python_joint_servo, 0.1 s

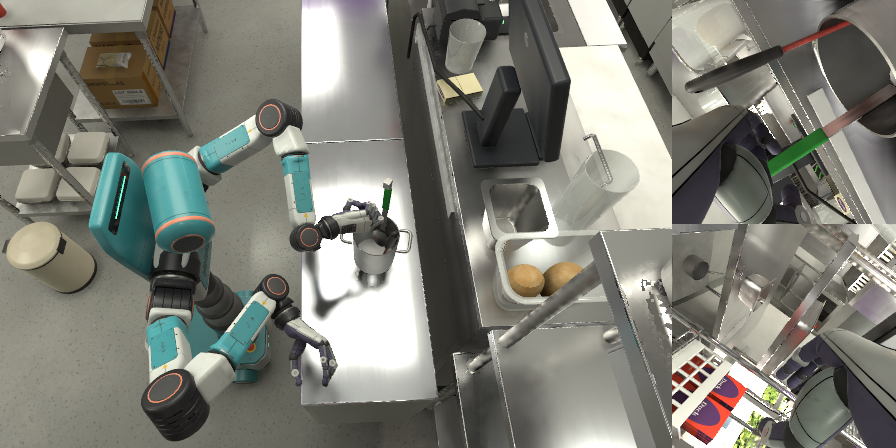R joints 161 50 -147 141 49 -113 34, 404 -389 296, -6 -99 -14, 100 -5 -6, 44, tips 15 18 122, 22 77 123, 4 77 123, -12 77 119, -28 79 107. L joints 128 13 -115 111 46 -106 37, 564 83 268, 39 89 -21, -92 40 -2, 19, tips 17 -22 105, 17 -75 105, 6 -36 86, -8 -32 78, -18 -32 70. Torso joints 367. Camera 478 -554 1358, 0 47 -88, 100 -4 -2
right.servo_j([2.810, 0.868, -2.560, 2.461, 0.862, -1.973, 0.601])
right.gripper.move(0.044)
right.move_thumb(0.015, 0.018, 0.122)
right.move_index(0.022, 0.077, 0.123)
right.move_middle(0.004, 0.077, 0.123)
right.move_ring(-0.012, 0.077, 0.119)
right.move_little(-0.028, 0.079, 0.107)
left.servo_j([2.234, 0.228, -2.006, 1.929, 0.799, -1.857, 0.651])
left.gripper.move(0.019)
left.move_thumb(0.017, -0.022, 0.105)
left.move_index(0.017, -0.075, 0.105)
left.move_middle(0.006, -0.036, 0.086)
left.move_ring(-0.008, -0.032, 0.078)
left.move_little(-0.018, -0.032, 0.070)
torso.move(0.367)

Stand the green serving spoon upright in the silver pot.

right.servo_j([2.805, 0.960, -2.561, 2.458, 0.770, -1.982, 0.512])
right.move_middle(0.004, 0.076, 0.123)
left.servo_j([2.320, 0.223, -2.027, 2.014, 0.892, -1.872, 0.715])
left.gripper.move(0.018)
left.move_index(0.017, -0.074, 0.105)
